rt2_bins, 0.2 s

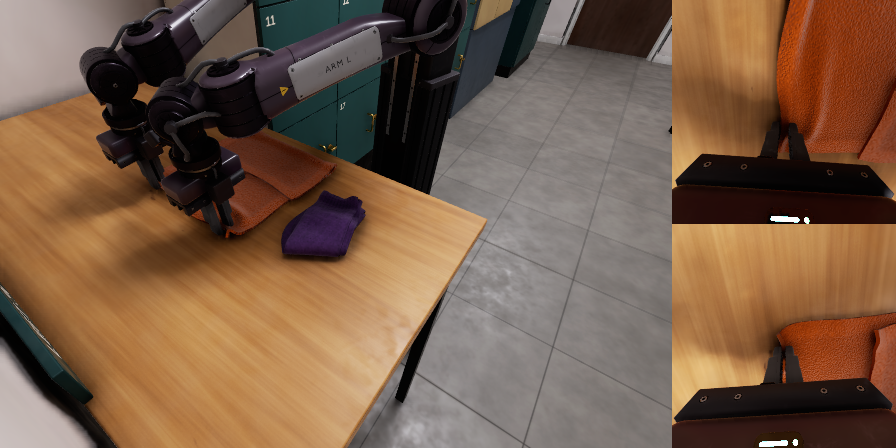R 529 -107 815, -5 -6 -100, -98 -21 6, 4. L 491 86 815, -6 -2 -100, -97 -21 7, 12. Base. Camera 636 546 1227, -49 -55 -68, -76 65 2

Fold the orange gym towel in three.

0 128 128 128 128 128 128 241 128 128 127 127 126 128 240 128 128 128
